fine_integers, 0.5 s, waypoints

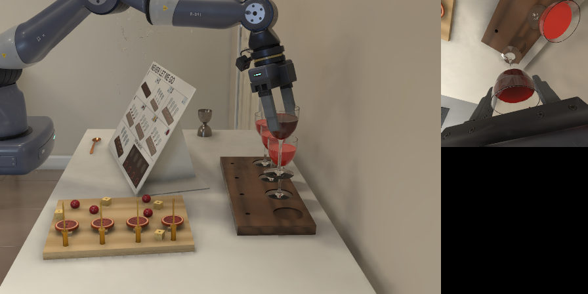R 727 -275 1061, 25 -19 -95, 63 78 1, 68. Base. Camera 500 -1331 1348, 9 95 -31, 100 -8 3
72684,-27466,106150,9439,26736,-1413,6840,0,0,0

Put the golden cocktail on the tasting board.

75715,-26526,99476,9815,26621,-1483,5475,4,10,0
